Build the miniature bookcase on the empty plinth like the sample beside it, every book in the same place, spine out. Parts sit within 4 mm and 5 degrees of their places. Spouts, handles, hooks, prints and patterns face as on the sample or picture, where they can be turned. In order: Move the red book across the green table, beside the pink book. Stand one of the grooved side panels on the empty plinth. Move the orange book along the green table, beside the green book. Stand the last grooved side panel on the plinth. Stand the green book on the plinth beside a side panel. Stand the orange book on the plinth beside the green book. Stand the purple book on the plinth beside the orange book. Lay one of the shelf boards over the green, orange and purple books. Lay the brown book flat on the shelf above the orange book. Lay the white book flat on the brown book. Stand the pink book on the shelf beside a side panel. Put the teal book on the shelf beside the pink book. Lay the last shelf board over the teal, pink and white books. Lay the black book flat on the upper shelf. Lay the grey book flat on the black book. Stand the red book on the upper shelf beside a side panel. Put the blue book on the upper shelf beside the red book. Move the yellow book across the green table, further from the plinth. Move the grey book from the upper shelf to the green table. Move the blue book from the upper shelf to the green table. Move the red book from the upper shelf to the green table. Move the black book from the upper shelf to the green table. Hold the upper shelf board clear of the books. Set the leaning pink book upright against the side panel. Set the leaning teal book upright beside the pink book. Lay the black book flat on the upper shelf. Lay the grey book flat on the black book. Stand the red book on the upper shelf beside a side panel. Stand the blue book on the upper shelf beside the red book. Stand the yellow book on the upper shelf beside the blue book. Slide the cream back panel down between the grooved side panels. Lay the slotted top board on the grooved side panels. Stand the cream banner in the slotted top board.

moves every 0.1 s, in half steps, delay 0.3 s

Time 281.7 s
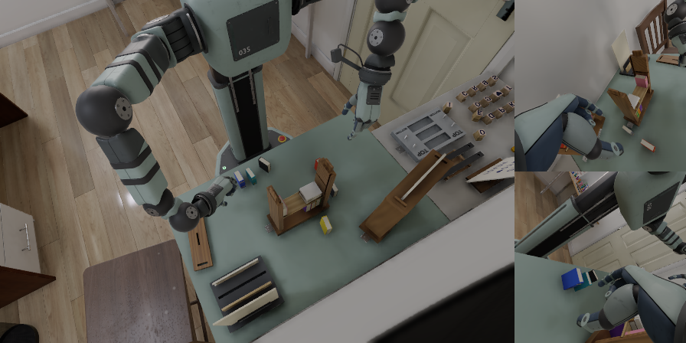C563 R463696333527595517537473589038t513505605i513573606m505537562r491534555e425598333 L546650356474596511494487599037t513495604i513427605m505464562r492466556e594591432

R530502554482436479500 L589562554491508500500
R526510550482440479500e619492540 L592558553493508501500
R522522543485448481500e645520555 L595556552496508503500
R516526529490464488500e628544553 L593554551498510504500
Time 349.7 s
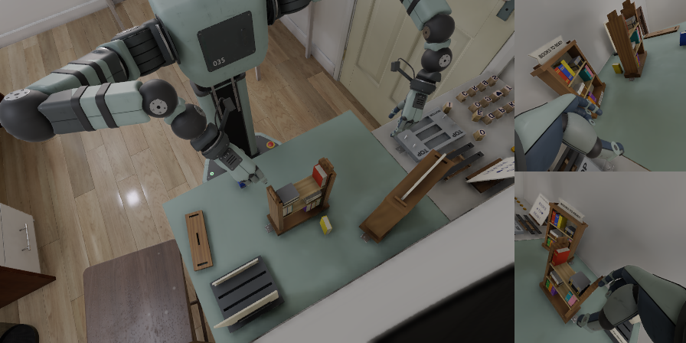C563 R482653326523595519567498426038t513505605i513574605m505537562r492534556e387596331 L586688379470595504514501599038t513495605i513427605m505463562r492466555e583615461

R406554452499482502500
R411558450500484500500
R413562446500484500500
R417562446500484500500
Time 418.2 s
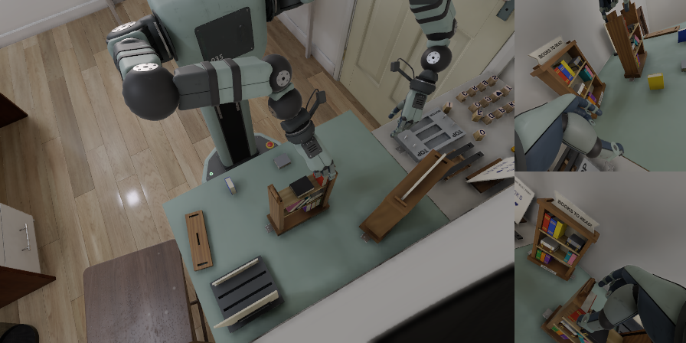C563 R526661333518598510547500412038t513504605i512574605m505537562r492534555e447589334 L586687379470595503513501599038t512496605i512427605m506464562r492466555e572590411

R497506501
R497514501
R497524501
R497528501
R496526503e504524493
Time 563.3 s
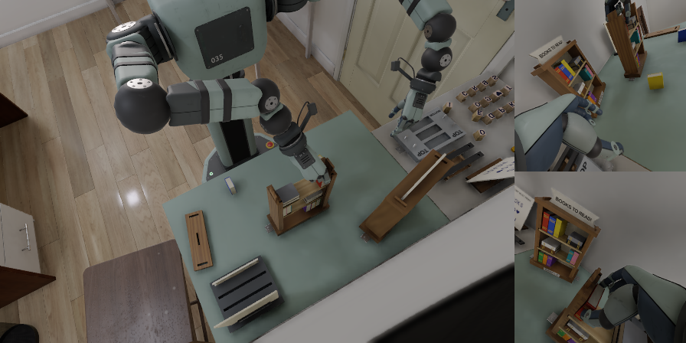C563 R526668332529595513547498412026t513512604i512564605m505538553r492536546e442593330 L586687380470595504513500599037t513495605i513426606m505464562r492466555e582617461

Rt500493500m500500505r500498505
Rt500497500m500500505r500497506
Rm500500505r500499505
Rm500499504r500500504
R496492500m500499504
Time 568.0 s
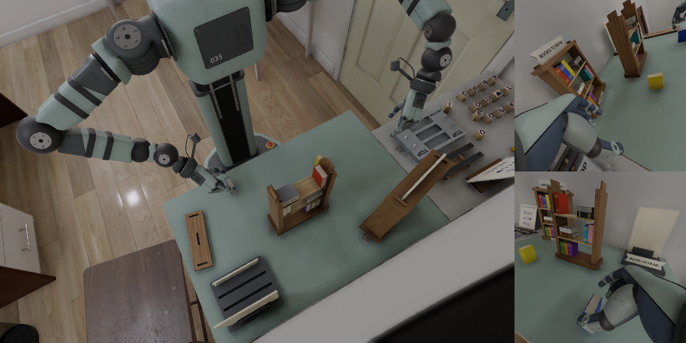C563 R459705346560574530546499411037t513505604i512573605m505537562r492534556e362630346 L586687380470595504513500599037t513495605i513426606m505464562r492466555e582617461

R499518502
R497508501
hold
hold
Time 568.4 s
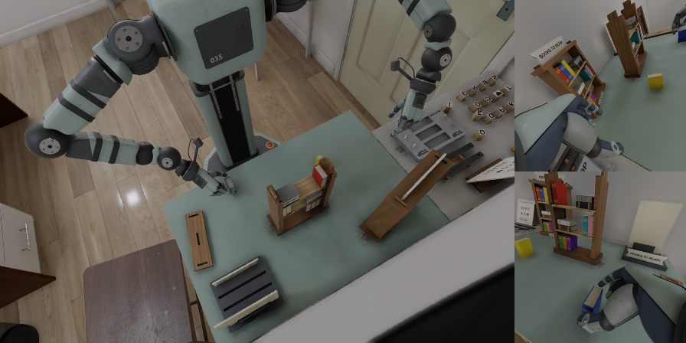C563 R459710346560575529545499411037t513505604i512573605m505537562r492534556e364634344 L586687380470595504513500599037t513495605i513426606m505464562r492466555e582617461

R499500502
Rt500502500i500499500
Rt500505500i500495500
Rt500505500
Rt500505500i500495500
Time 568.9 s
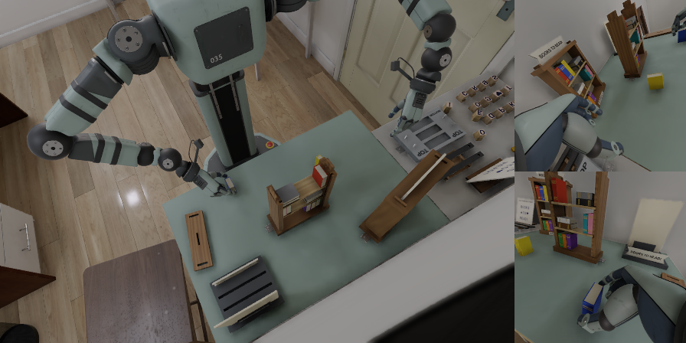C563 R459712346560575529545499411037t513505604i512573605m505537562r492534556e365634344 L586687380470595504513500599037t513495605i513426606m505464562r492466555e582617461

Rt500504500i500495500
Rt500504500i500495500
Rt500504500i500495500
Rt500504500i500495500
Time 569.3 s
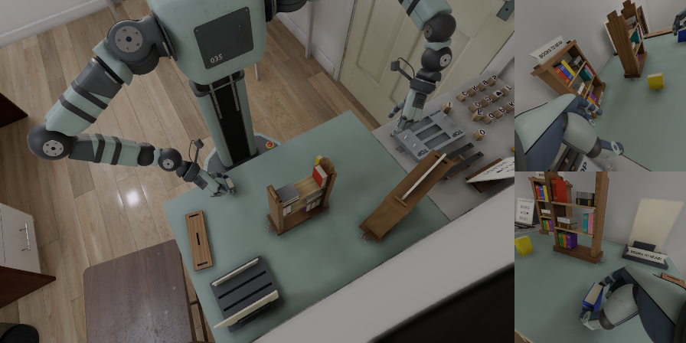C563 R459712346559575529545499411029t513510604i512568605m505537562r492534556e365634344 L586687380470595504513500599037t513495605i513426606m505464562r492466555e582617461

Rt500499500i500499500
Rt500505500i501494499m500500499r500500499
Rt500510499i501490498m500500497r500500497
Rt501514498i502487498
Rm500500497
Rt501514498i501487498m500500497r500500498
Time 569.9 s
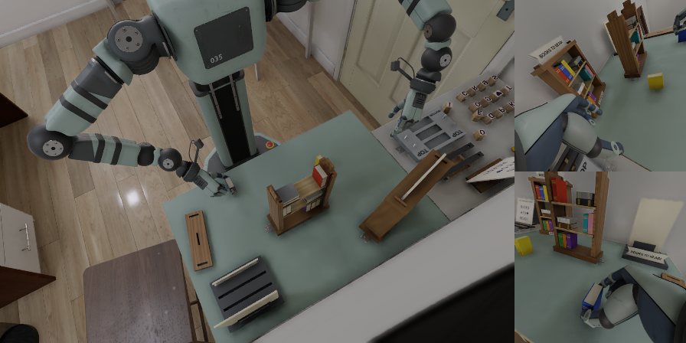C563 R459712346560575529545499411025t513512604i512564606m505537562r492534556e365634344 L586687380470595504513500599037t513495605i513426606m505464562r492466555e582617461

R499496502r500500498
R499488502m500500497r500500498
R502476501r500500498
R517460497
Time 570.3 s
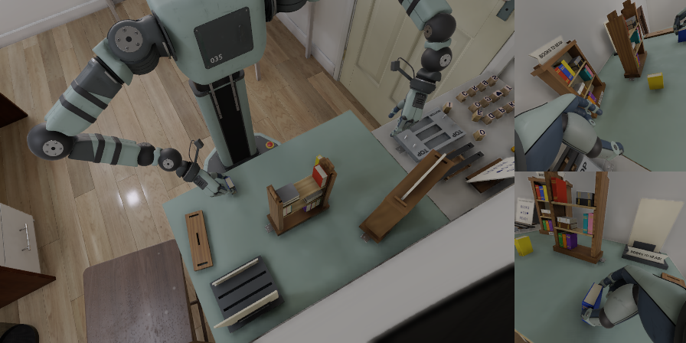C563 R459712346559575529545499411023t513514604i513563605m505537559r492534553e365634344 L586687380470595504513500599037t513495605i513426606m505464562r492466555e582617461

R538444497501500498500m500500498r500500498
R559432494
R573424493502502496500
R581420492m500501498r500501499
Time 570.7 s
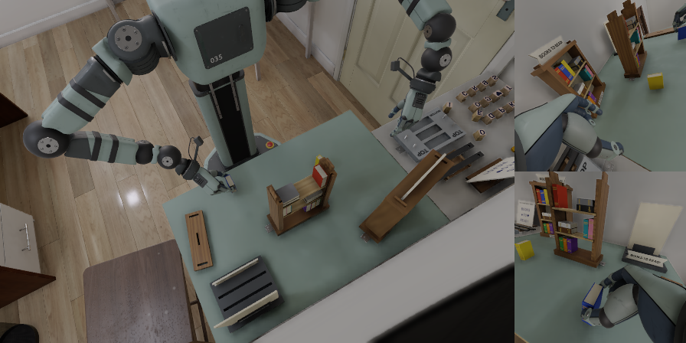C563 R459708346559575529545499411023t513514605i512563605m505537556r492534550e364632344 L586687380470595504513500599037t513495605i513426606m505464562r492466555e582617461

R583420491501500498500
R584418489501500498500
R583422487e591442445
R586424481500500500500r500501499
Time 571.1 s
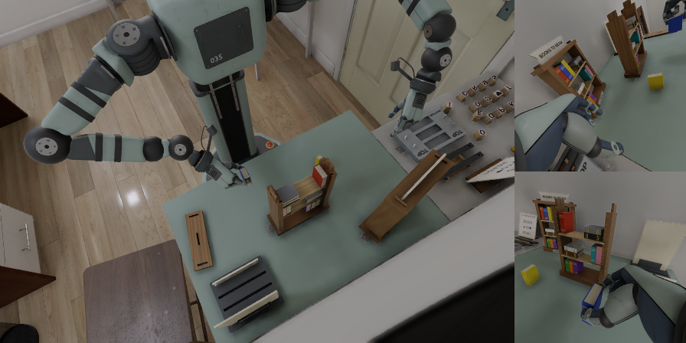C563 R476691344561573530544499410023t513514605i512563605m505537554r492534549e371628337 L586687380470595504513500599037t513495605i513426606m505464562r492466555e582617461

R587428475500498504500
R586438463499498506500
R584454455498498504500
R571480458
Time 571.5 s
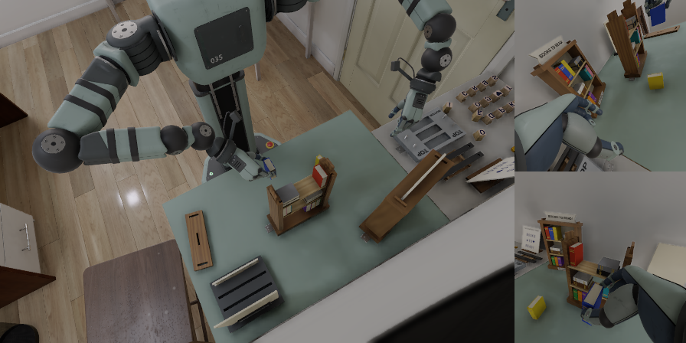C563 R495673341562573530545499411023t513514605i512563605m505538553r492535548e391616325 L586687380470595504513500599037t513495605i513426606m505464562r492466555e582617461

R554504465
R534516477
R516520490
R505512498
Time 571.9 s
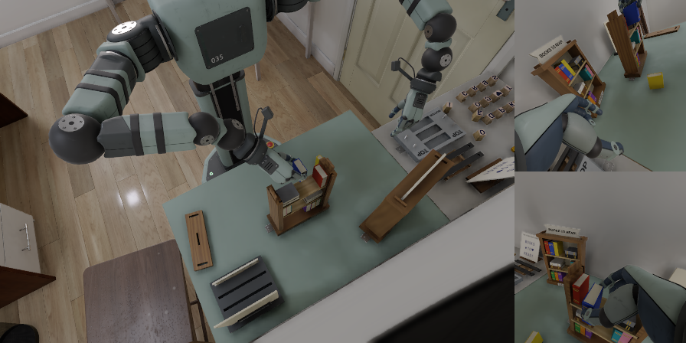C563 R514664332559575531546500411023t513514605i512563605m505538553r492536547e410604322 L586687380470595504513500599037t513495605i513426606m505464562r492466555e582617461

R499504502498500499500
hold
hold
hold
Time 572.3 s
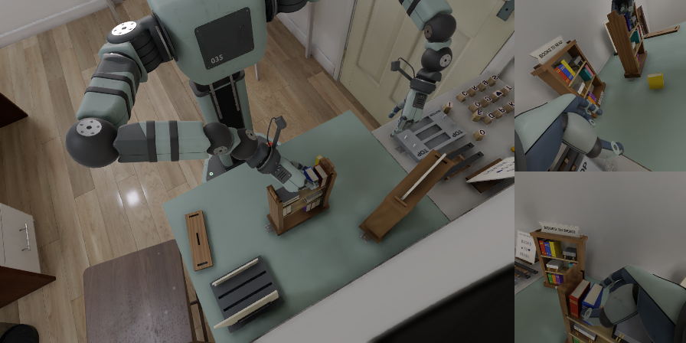C563 R520667329559575531546500411023t513514605i512563605m505538553r492536547e415606322 L586687380470595504513500599037t513495605i513426606m505464562r492466555e582617461

R502500501
R506504501
R505508503
R504508502e503516499
Re501516498
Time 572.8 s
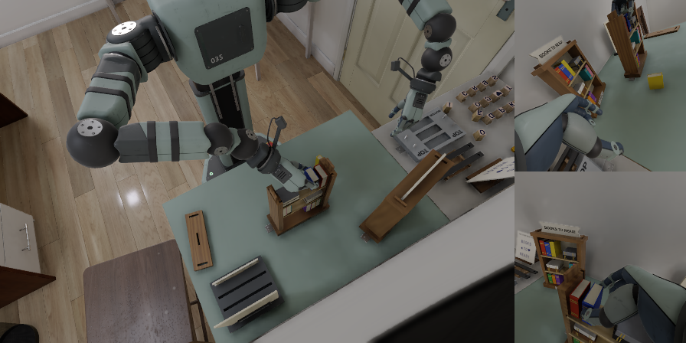C563 R520667329559575530546499411023t513514605i512563605m505538553r492536547e416606322 L586687380470595504513500599037t513495605i513426606m505464562r492466555e582617461

hold
R496500500
R497500501
hold
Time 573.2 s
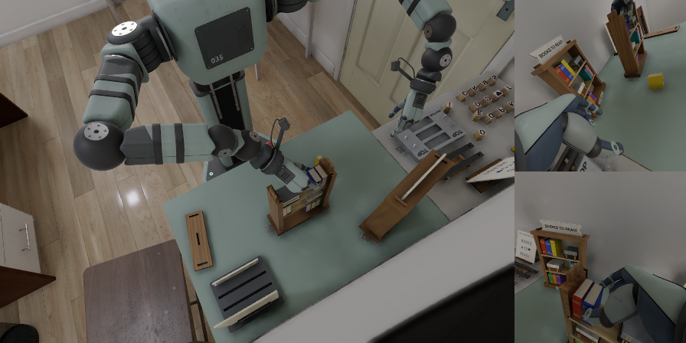C563 R521669329559575530546499411023t513514605i512563605m505538553r492536547e417609321 L586687380470595504513500599037t513495605i513426606m505464562r492466555e582617461

hold
Rt500510498i501490498
Rt500503500i501497500
Rt500499500i500501500
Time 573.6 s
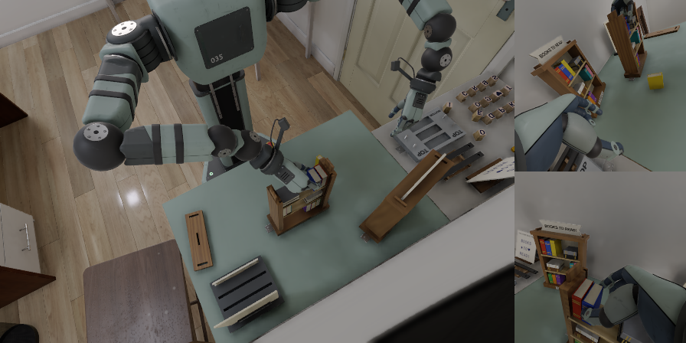C563 R521669329559575530546499411025t513513605i512563606m505538553r492536547e417609321 L586687380470595504513500599037t513495605i513426606m505464562r492466555e582617461

hold
Rt500499500i500501500
Ri500501500
Rt500497500i500503500
Rt500494500i500507500m500499503r500499502
Rt500492500i500509500m500500505r500499504
Rt500495500i500506500m500500506r500498506
Rm500500505r500499505
Rm500500504r500499504
R497496501m500499503 L496498500
